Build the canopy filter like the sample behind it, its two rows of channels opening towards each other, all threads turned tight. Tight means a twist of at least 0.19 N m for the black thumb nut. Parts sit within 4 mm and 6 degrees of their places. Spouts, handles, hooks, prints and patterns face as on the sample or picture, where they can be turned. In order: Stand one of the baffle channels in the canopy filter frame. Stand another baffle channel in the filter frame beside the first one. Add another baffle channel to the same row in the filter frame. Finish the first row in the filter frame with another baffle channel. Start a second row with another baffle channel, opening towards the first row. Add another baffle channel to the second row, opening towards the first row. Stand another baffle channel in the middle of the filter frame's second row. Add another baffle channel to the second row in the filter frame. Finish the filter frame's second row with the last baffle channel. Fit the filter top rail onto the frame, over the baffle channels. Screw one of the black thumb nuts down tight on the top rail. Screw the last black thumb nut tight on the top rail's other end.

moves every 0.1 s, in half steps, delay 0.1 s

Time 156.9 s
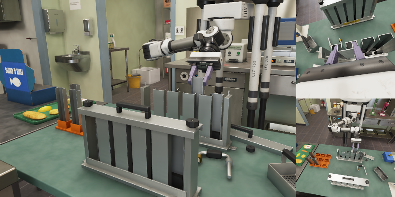C515 R537543456461562433414501551042e501523561

hold
hold
hold
R498516496502502500500
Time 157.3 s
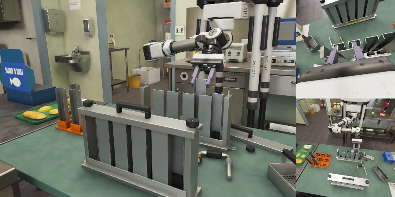C515 R538544456461562432414501551042e501524560

R497532494504504502500
R498542496
R500540500
R500536502
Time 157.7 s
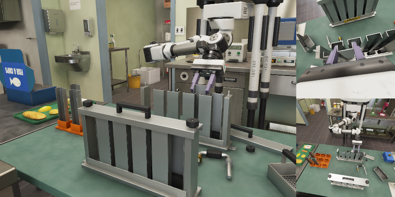C515 R538550455459563434415499552042e502526559

R500530502
R500520500e500504504
hold
hold
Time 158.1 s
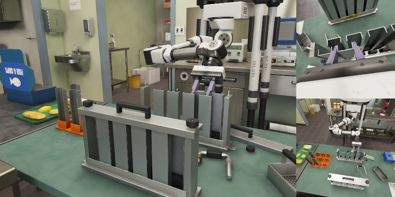C515 R538555455459563434415499552042e502529560

hold
R500502500500500500510
R500502500500500500505
hold
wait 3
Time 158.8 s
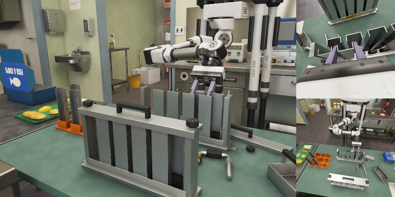C515 R538555455459563434415499552047e502528560

R505490508
R514472521
R518448530
R515426531
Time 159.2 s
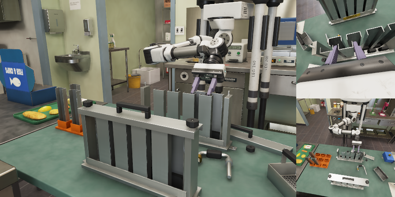C515 R540552458459563434415499552047e502528560

R489428533500500500518
R447448538
R406474540
R392488541
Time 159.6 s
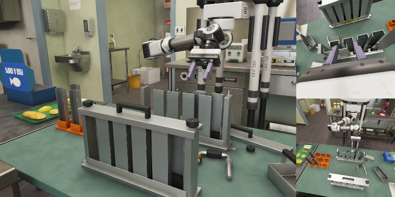C515 R535540465459563434415499552054e500522566

R392496539
R392500539e504510611
R390502541e511508601
R392502543e516510592
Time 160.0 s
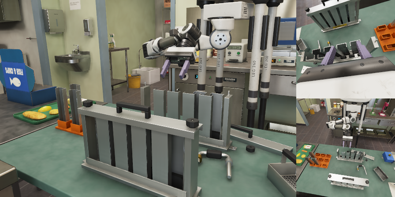C515 R513539473459563434415500552065e500524588

R392500541498500500500e519510582
R392500541
R392500541
R394500541
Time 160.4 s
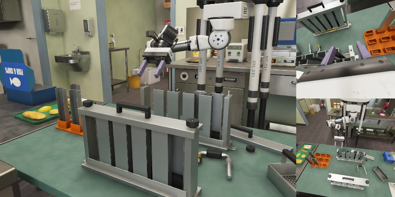C515 R491539482460562433415500552065e503526606

R394502541
R392506541
R392508541500500500500
R392510541
